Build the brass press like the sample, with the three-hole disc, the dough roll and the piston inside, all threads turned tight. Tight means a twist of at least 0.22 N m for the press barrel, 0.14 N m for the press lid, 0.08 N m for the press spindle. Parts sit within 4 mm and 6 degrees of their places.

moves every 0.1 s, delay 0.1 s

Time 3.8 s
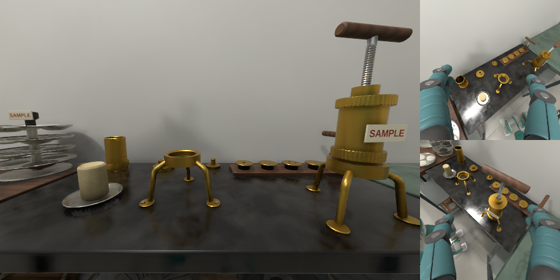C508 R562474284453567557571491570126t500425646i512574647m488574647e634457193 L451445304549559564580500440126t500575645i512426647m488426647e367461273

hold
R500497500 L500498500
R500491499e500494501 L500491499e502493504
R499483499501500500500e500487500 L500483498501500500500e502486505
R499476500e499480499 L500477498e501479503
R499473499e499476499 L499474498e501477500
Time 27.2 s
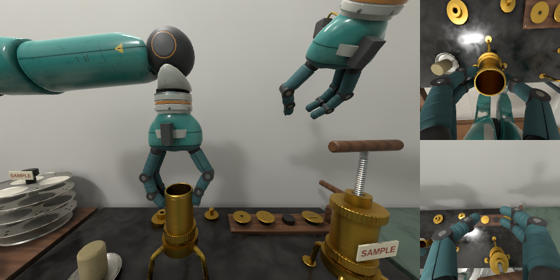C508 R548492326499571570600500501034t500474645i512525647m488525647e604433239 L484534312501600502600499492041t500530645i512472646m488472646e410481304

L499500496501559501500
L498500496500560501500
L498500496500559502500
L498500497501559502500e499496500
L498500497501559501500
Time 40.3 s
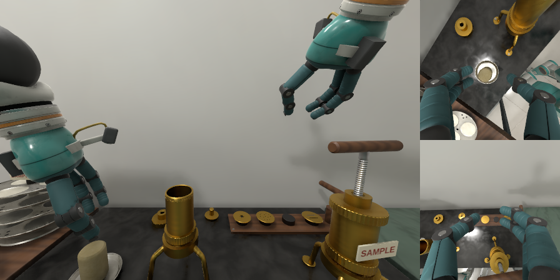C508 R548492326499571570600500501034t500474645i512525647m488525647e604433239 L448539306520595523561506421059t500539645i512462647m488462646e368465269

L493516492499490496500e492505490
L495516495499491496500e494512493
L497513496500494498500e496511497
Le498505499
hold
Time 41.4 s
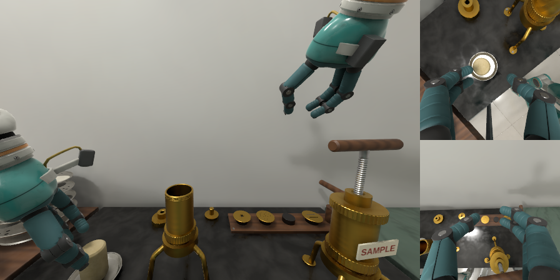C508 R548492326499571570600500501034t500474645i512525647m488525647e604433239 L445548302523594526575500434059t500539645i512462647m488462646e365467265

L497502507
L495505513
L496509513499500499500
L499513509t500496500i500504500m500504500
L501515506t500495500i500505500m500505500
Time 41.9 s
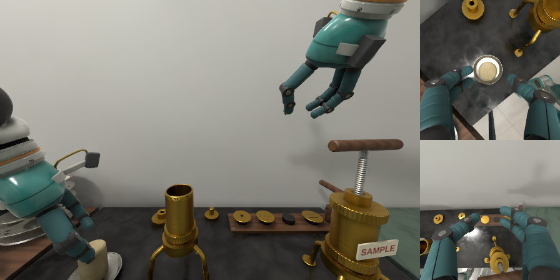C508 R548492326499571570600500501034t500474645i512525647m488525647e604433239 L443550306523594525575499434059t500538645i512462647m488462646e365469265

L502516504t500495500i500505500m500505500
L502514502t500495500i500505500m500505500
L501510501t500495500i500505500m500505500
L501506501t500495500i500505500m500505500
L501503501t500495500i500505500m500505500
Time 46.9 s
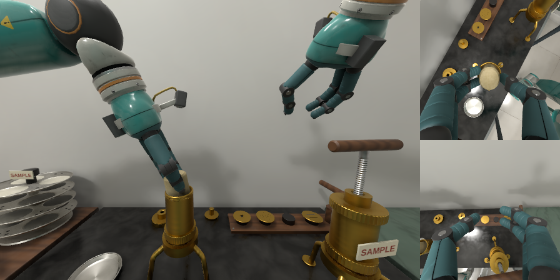C508 R548492326499571570600500501034t500474645i512525647m488525647e604433239 L483525311538591518544499410030t500524645i512477646m488476647e388482292

L500491500t500501500i500498500m500498500
L501485502t500505500i500495500m500495500
L507487506500501502500t500506500i500495500m500495500
L514493512500503503500t500505500i500496500m500496500
L521504521499505505500
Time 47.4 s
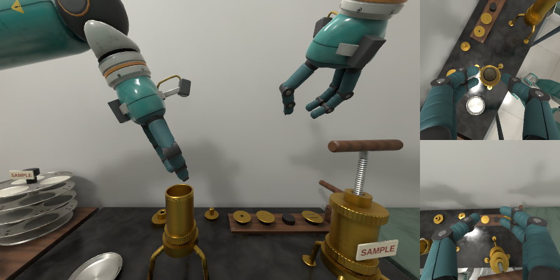C508 R548492326499571570600500501034t500474645i512525647m488525647e604433239 L485519313537591517543500410041t500529645i512472646m488471647e390480294

L525513530500508508500
L525523535501515512500i500499500
L523530538501523515500
L517535536502532516500
L512537531503540515500
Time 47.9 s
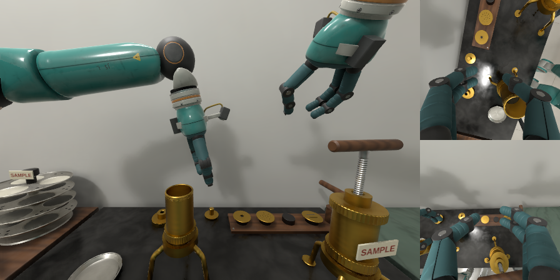C508 R548492326499571570600500501034t500474645i512525647m488525647e604433239 L497531330521597508514505401043t500531645i512470646m488470647e412484304

L508540528502545513500
L506540525501544511500
L504539520500536508500
L504534516500527505500
L502526511500518503500
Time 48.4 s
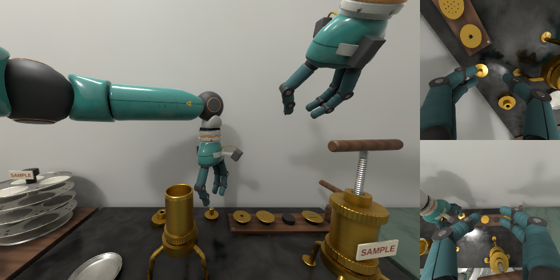C508 R548492326499571570600500501034t500474645i512525647m488525647e604433239 L499552343503600500443502418043t500531645i512470646m488470647e432489307

L501516506500510502500
L500508503500505501500
hold
hold
L500500500
hold
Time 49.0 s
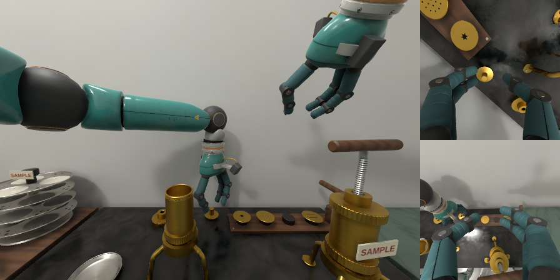C508 R548492326499571570600500501034t500474645i512525647m488525647e604433239 L500558346500600500432500427043t500531645i512470646m488470647e437492307

hold
L498502507t500496500i500505500m500505500
L495505513501500500500
L495510511t500496500m500505500
L497514507501499500500t500496500i500504500m500505500
L499514503t500496500i500504500m500505500
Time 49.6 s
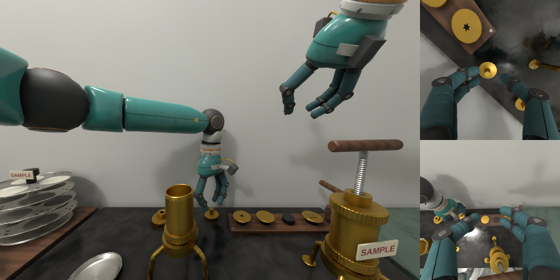C508 R548492326499571570600500501034t500474645i512525647m488525647e604433239 L498560349500600500432500427035t500527645i512475646m488475647e438493307

L500511500t500496500i500504500m500505500
L500507500t500496500i500504500m500505500
L500504500t500496500i500504500m500505500
Lt500496500i500504500m500505500
Lt500496500i500504500m500505500
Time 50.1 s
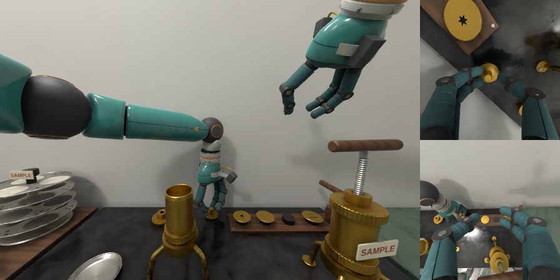C508 R548492326499571570600500501034t500474645i512525647m488525647e604433239 L498566350500600501433501426023t500521645i512480646m488482647e439495306

Lt500496500i500504500m500505500
Lt500496501i500504501m500505500
Lt500496501i500504501m500505500
Lt500496500i500505500m500506500
Lt500494500i500506500m500506500
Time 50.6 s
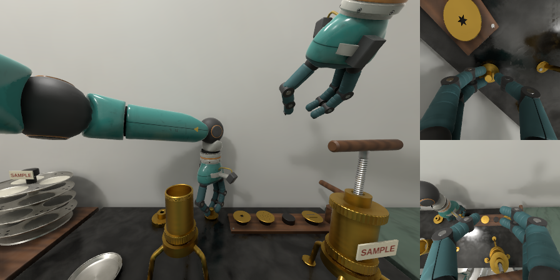C508 R548492326499571570600500501034t500474645i512525647m488525647e604433239 L498566350500600501433501426012t500516646i512485647m488488647e439495306

Lt500497500i500506500m500501500
Lt500500499i500506500m500500499
Lt500496498i500502498m500505498
Lt500493497i500503497m500507497
Lt500494498i500501498m500506498
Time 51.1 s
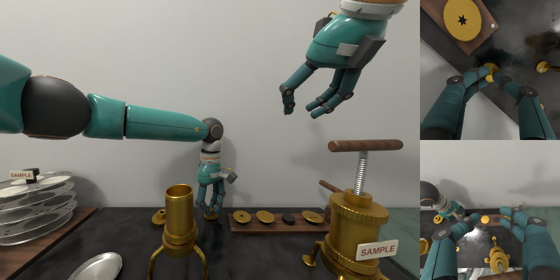C508 R548492326499571570600500501034t500474645i512525647m488525647e604433239 L498566350500600501433501426005t500513646i512491647m488491647e439495306

L500499500i500502499
L499491499
L497482498i500503499
L491472494
L485465488500500499500t500495498
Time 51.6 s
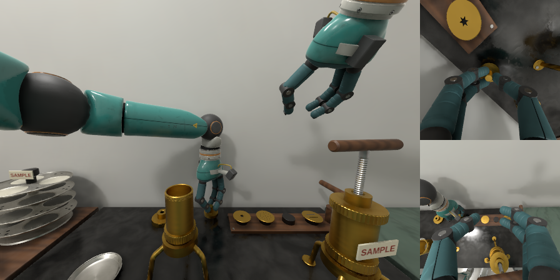C508 R548492326499571570600500501034t500474645i512525647m488525647e604433239 L497562350500600501433501426003t500512646i512491646m488492647e437493307

L482460484501501498500t500494498i500504499
L480458482501501498500
L480458479500500497500
L482459478500500497500m500506498
L483459475500500498500
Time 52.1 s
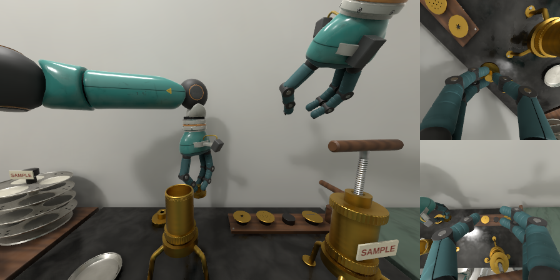C508 R548492326499571570600500501034t500474645i512525647m488525647e604433239 L488541341504600503432505426003t500512646i512491647m488492647e420483307

L485460472500500498500
L487464469500500498500
L489468465500500499500
L493479464500500499500
L496491467
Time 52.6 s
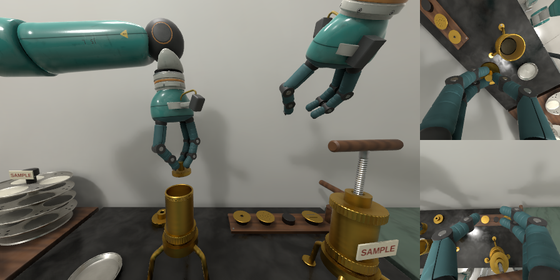C508 R548492326499571570600500501034t500474645i512525647m488525647e604433239 L481520325508600505433509427003t500512646i512491647m488493647e406473303

L499502476
L500506486
L500505494
L500501498
hold
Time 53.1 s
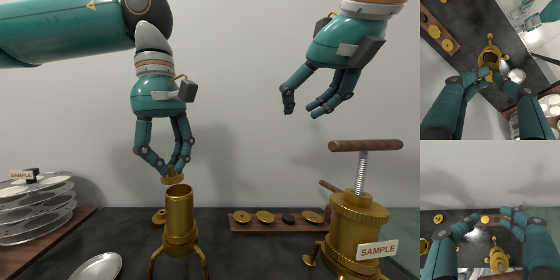C508 R548492326499571570600500501034t500474645i512525647m488525647e604433239 L480520314508600504433509427003t500512646i512491647m488493647e403473301

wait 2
L501501500
L503501499500500501500
L505502498500500502500
L505502498500500502500
L505502498500500502500
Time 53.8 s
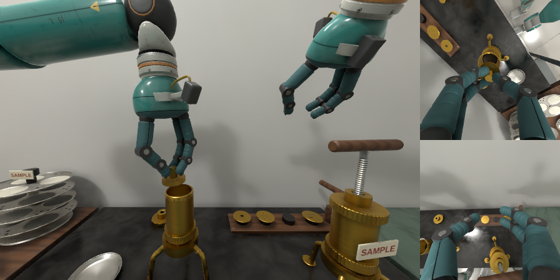C508 R548492326499571570600500501034t500474645i512525647m488525647e604433239 L481520313507600504433508427003t500512646i512491647m488493647e405473302

L505502497500500502500
L504502497500500502500
L504503498500500502500
L503503499499500502500
L502504499
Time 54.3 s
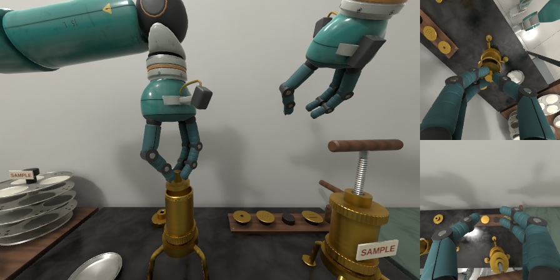C508 R548492326499571570600500501034t500474645i512525647m488525647e604433239 L484522312503600504432505427003t500512646i512491647m488493647e409474304

L501504500
L500504500
L500504500
L500504500
L500504500
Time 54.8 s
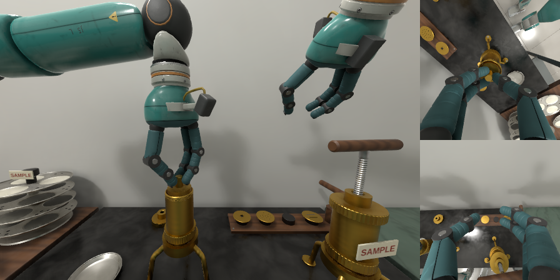C508 R548492326499571570600500501034t500474645i512525647m488525647e604433239 L484524312502600503432504426003t500512646i512491647m488493647e410475304

L500504500
L500503500t500497499i500502499m500502499
Lt500501500i500501500m500501500
Lt500502500i500498500m500498500
Lt500503500i500497500m500497500
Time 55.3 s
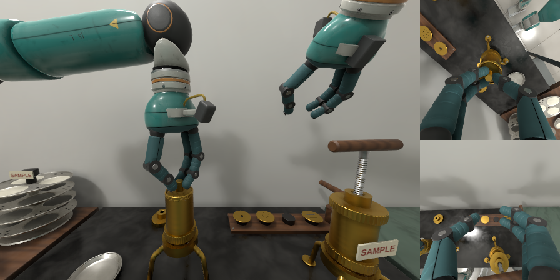C508 R548492326499571570600500501034t500474645i512525647m488525647e604433239 L484526312502600503432504427004t500512646i512491647m488492647e410476304

Lt500503500i500496500m500496500
Lt500507500i500492500m500490500
Li500492500m500490500
hold
hold
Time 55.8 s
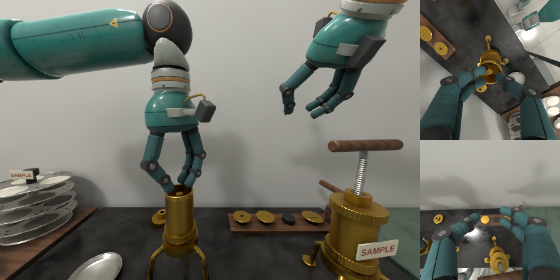C508 R548492326499571570600500501034t500474645i512525647m488525647e604433239 L484526312502600503432504427016t500518646i512484647m488485647e410476304

hold
hold
L498491500500495500500t500507500i500493500m500493500
L493484501500488500500t500515500i500484500m500485500
L482490506500476499500t500522499i500477499m500478499
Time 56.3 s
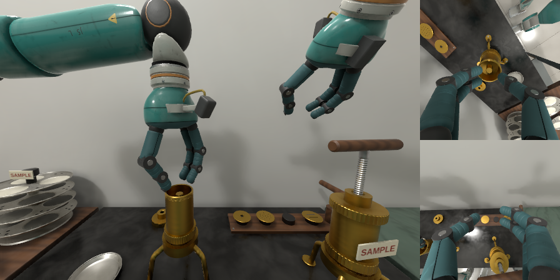C508 R548492326499571570600500501034t500474645i512525647m488525647e604433239 L484523312502600503436504423031t500525646i512477647m488476647e409475304

L471502512499464499500t500518499i500481499m500481499
L471512515498455499500
L476517517498449499500t500505500i500495500
L482519516498448499500m500498500
L486518514498448499500
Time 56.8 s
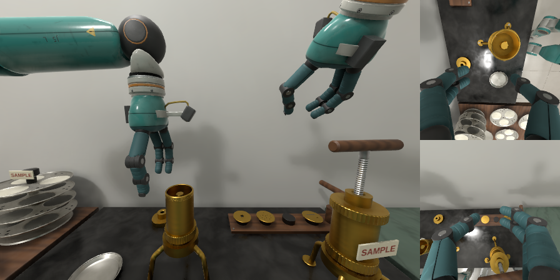C508 R548492326499571570600500501034t500474645i512525647m488525647e604433239 L470527319502600502508502400073t500546645i512455646m488455646e399475299

L488518514499448499500
L490519514499447500500
L492519514498447500500
L494519514499447500500
L495520515499447500500e501507500
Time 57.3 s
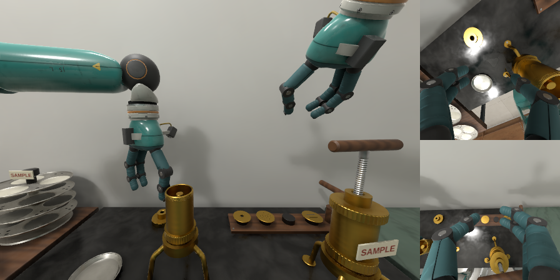C508 R548492326499571570600500501034t500474645i512525647m488525647e604433239 L464537326501600501588499452074t500546646i512455647m488455647e395479297

L496521516499447500500
L498524518499447500500
L500528520499448500500
L503529522500452500500
L505529522500459500500
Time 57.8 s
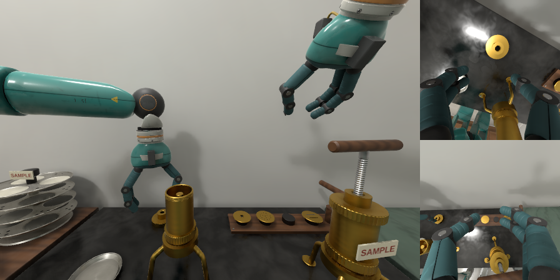C508 R548492326499571570600500501034t500474645i512525647m488525647e604433239 L463551336501600500589500546074t500546646i512455647m488455647e398486298

L506524517500470500500
L505517511500481500500
L503509505500491500500
hold
hold
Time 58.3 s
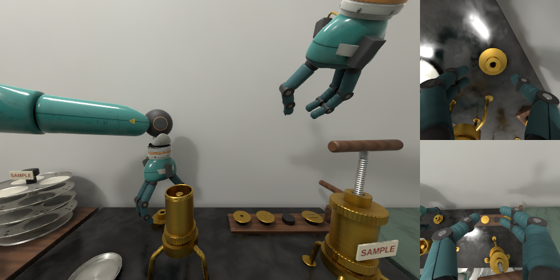C508 R548492326499571570600500501034t500474645i512525647m488525647e604433239 L465560343500600500563500578074t500546646i512455647m488455647e405493300

hold
hold
L496502507501500501500
L493505512
L495510510501500501500
L497515505t500496500i500504500m500504500
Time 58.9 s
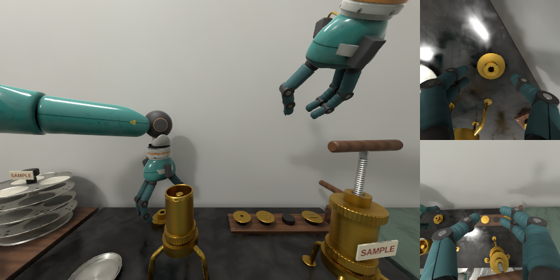C508 R548492326499571570600500501034t500474645i512525647m488525647e604433239 L463561345500600501563500577074t500546646i512455647m488455647e405493300

L499515502t500495500i500505500m500505500
L500512501t500495500i500505500m500505500
L500508500t500495500i500505500m500505500
L500505500t500495500i500505500m500505500
Lt500495500i500505500m500505500
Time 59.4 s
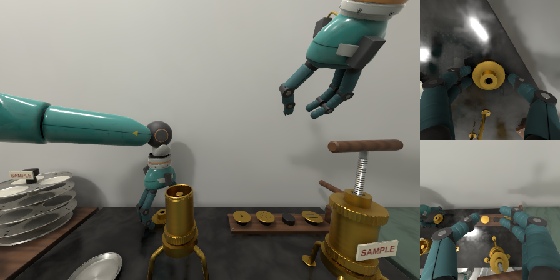C508 R548492326499571570600500501034t500474645i512525647m488525647e604433239 L462568347499600501563500577063t500541646i512460647m488460647e406496300

Lt500495500i500505500m500505500
Lt500495500i500505500m500501500
Lt500495500i500505500m500499500
Lt500497500i500502500m500503500
Lt500490498i500507499m500509499
Lt500484496i500513498m500514498
Lt500482495i500515497m500514497
Lt500481495i500516497m500515497
hold
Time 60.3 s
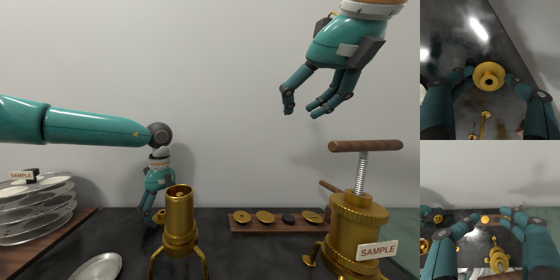C508 R548492326499571570600500501034t500474645i512525647m488525647e604433239 L462569347499600501563500577050t500533645i512466647m488466647e407496300

R501501500 L500498500
R506506502498500500500 L500491499500497500500
R512514504496500500500 L501480497500494500500
R519522506493500500500 L503468493500487500500
R525528508488501501500 L505459488500478500500
R530534511482501501500 L508454485500467500500
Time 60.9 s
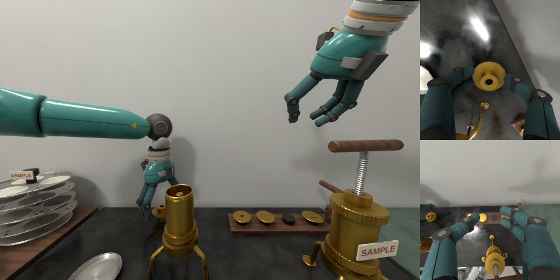C508 R551496327499574567600500501034t500474645i512525647m488525647e605436239 L463563346499600501558500581049t500533645i512467647m488466647e405493300

R532538513478501500500 L510454483499459500500
R533539514475501500500 L511457484499453499500
R533539514473501501500 L512460485500450499500
R531538512475501501500e477530533 L514465486499451500500
R529537511479501500500 L516468486499453500500
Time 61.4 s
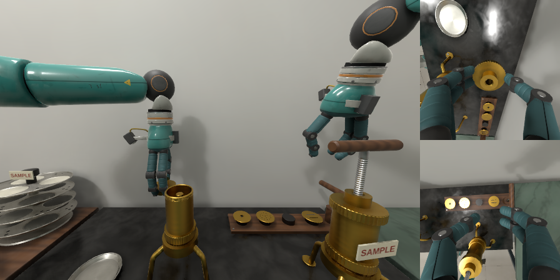C508 R569516333500594534600501498034t500474645i512525647m488525647e601448251 L468539337500600501490499600049t500533645i512467647m488466647e404484301

R527532511484501499500 L521469481499454500500
R523529509489501500500 L526472475499454500500
R517522506493501500500 L527480471500461500500e515484506
R511516504496501499500 L523491469500470500500e511483504
R506508502499500499500 L516499473500480500500e507492503
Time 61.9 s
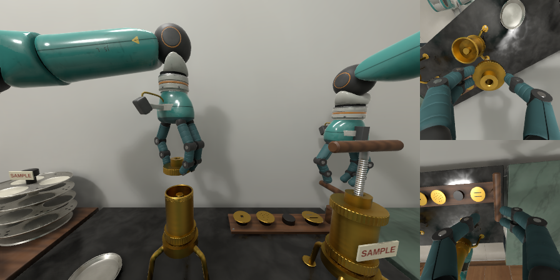C508 R583535337499600502600501496034t500474645i512525647m488525647e589465264 L480523327500600500418500557049t500533645i512467647m488466647e412477304

R502503501 L509504481499488499500
L504503491499494499500
hold
L500500500
hold
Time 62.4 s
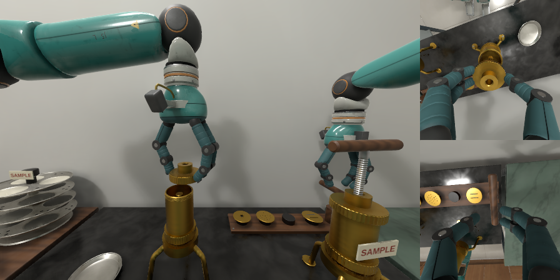C508 R585538338500600500600500496034t500474645i512525647m488525647e587467265 L486523317500600500406500533049t500533645i512467647m488466647e414476305

hold
hold
hold
L499500497
L498501495
L498502495
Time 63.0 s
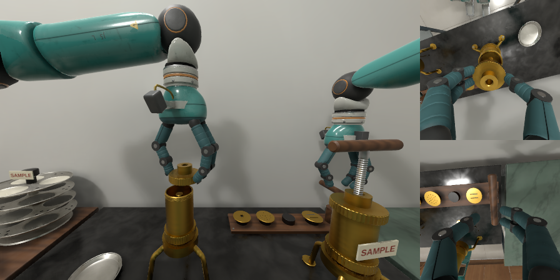C508 R585538338500600500600500496034t500474645i512525647m488525647e587467265 L486523316500600500406500533049t500533645i512467647m488466647e414476305

L498502496501499500500
L498502496
L498502495
L498502495
L498502496
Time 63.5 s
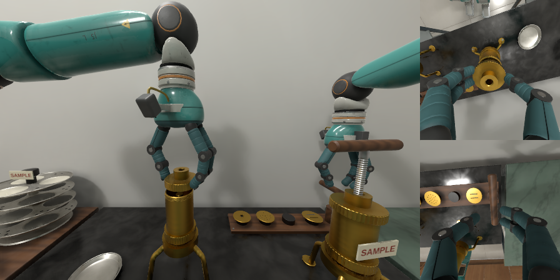C508 R585538338500600500600500496034t500474645i512525647m488525647e587467265 L485524313500600501405500532049t500533645i512467647m488466647e412476305

L499502496
L499502497
L499503498
L500504499
L500504500
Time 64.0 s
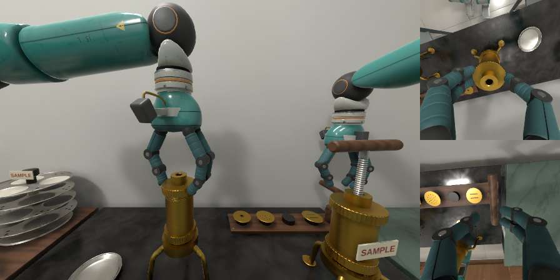C508 R585538338500600500600500496034t500474645i512525647m488525647e587467265 L484526312500600501405500532049t500533645i512467647m488466647e411477304

L500504500
L500504500
L500503500
L500499500
hold
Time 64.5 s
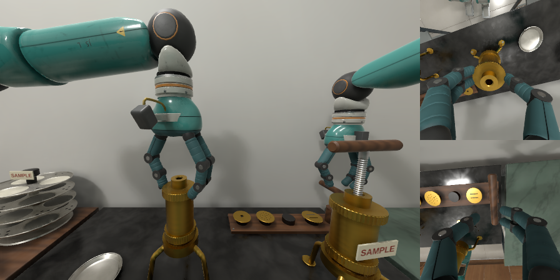C508 R585538338500600500600500496034t500474645i512525647m488525647e587467265 L484528312500600501405500532049t500533645i512467647m488466646e411478304

hold
hold
hold
hold
R504498508500499500500 L501500500501516500500
R506498514499498499500 L501500500501534500500
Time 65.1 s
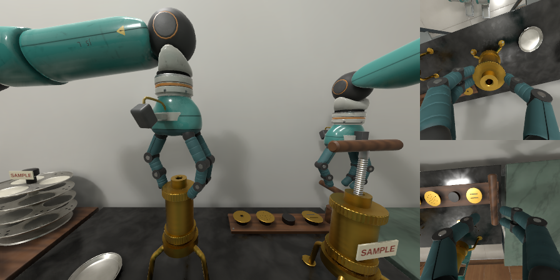C508 R585538338500600500600500496034t500474645i512525647m488525647e587467265 L484527312500600501405500532049t500533645i512467647m488466646e411478304

R504505512 L501500501500547500500
R503512507t500504500i500495500m500496500 L501500501499554500500
R503514504t500505500i500494500m500495500 L502500500500558501500
R501512501t500505500i500494500m500495500 L502500500500559501500
R500508500t500505500i500494500m500495500 L501500500500559500500
